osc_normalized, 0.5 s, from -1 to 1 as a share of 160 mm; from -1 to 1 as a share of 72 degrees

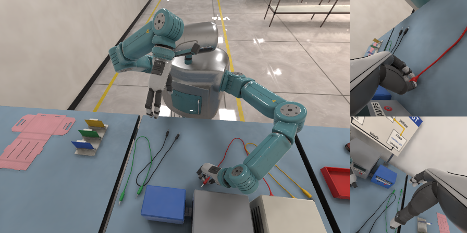R 494 45 1189, 0 0 -100, 100 0 0, 96, tips 15 -12 123, 21 106 124, 4 106 125. L 555 255 845, 13 -4 -99, 33 94 1, 7, tips 15 -36 124, 21 -57 126, 4 -59 125. Base. Camera 810 245 1556, -57 -29 -77, -41 91 -4

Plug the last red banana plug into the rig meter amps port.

[0.000, 0.000, 0.000, 0.000, 0.000, 0.000, -1.00, 0.000, 0.000, 0.000, 0.000, 0.000, 0.000, 0.000, 0.000, 0.000, -0.034, -0.095, 0.281, -0.003, -0.001, 0.341, 1.00, 0.000, 0.000, 0.000, -0.001, 0.011, 0.002, 0.005, 0.011, 0.002, 0.000, 0.000, 0.000]
